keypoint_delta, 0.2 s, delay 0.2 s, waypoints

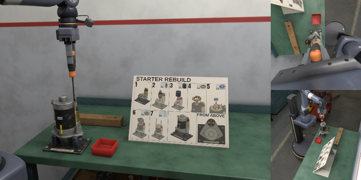R -245 125 887, -1 100 0, 0 0 -100, 31. Camera 495, -1 27 96, 100 2 0

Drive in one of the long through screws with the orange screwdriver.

R499503499523500485481500513
